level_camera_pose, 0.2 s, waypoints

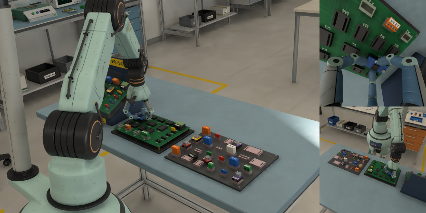R -140 711 1418, -1 100 2, -73 -2 68, 28, tips 0 -23 132, 18 10 132, -19 10 132. Base. Camera 740, -4 43 90, 100 9 0
R465678605499600502427498568028t500500500i500500500m500500500 B500500500

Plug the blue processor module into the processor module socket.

R465680605499600502427498568013t500502499i496498498m504498497
